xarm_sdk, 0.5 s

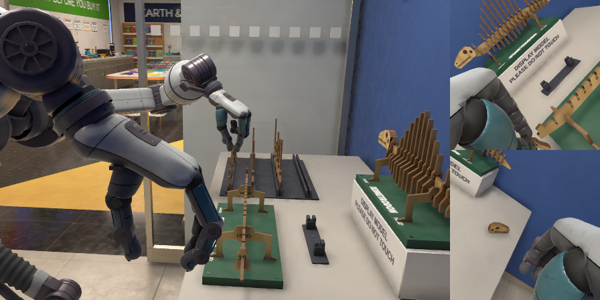R 652 -519 249, 0 -1 -100, 100 0 0, 50, tips 22 23 153, 30 93 155, 6 94 154. L 708 167 192, 6 -2 -100, -94 33 -6, 0, tips 21 -47 153, 25 -68 155, 9 -55 79. Base. Camera 754 -917 489, -6 96 -28, 100 7 1
right.set_servo_cartesian([651.7, -518.6, 248.8, -180.0, 0.6, 90.1])
right.set_gripper_position(359)
right.move_thumb(21.5, 22.9, 152.9)
right.move_index(29.7, 93.4, 154.7)
right.move_middle(6.0, 93.6, 154.0)
left.set_servo_cartesian([708.5, 167.4, 191.6, -176.7, 0.0, -109.2])
left.set_gripper_position(0)
left.move_thumb(21.2, -46.9, 153.0)
left.move_index(24.5, -68.2, 154.9)
left.move_middle(8.8, -55.1, 79.5)
base.move(0.0, 0.0, 0.0)

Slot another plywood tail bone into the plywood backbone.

right.set_servo_cartesian([651.7, -518.8, 248.7, -180.0, 0.5, 90.1])
right.move_thumb(21.7, 22.7, 152.9)
right.move_index(29.6, 93.5, 154.7)
right.move_middle(6.0, 93.7, 154.0)
left.set_servo_cartesian([721.3, 42.0, 197.6, -176.2, -0.5, -128.3])
left.move_thumb(22.0, -54.7, 150.9)
left.move_index(25.5, -59.7, 152.5)
left.move_middle(8.8, -55.1, 79.3)
base.move(0.2, -0.1, 0.0)
